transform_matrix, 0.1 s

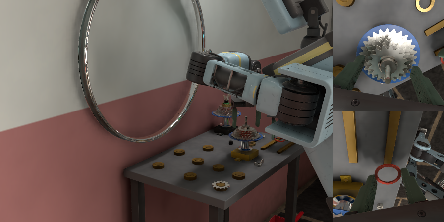R 322 -230 64, -8 23 -97, -94 -35 -1, 42. L 410 -116 131, 2 -1 -100, -71 -70 -1, 77. Base. Camera -356 1330 620, 60 -76 -26, -79 -62 -1
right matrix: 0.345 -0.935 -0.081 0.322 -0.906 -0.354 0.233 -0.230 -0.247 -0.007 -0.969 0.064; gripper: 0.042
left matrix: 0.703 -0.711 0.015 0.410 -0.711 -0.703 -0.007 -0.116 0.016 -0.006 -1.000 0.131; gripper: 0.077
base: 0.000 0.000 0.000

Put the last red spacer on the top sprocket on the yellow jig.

right matrix: 0.345 -0.935 -0.084 0.336 -0.905 -0.355 0.232 -0.211 -0.247 -0.004 -0.969 0.112; gripper: 0.030
left matrix: 0.703 -0.711 0.016 0.408 -0.711 -0.703 -0.007 -0.105 0.017 -0.006 -1.000 0.161
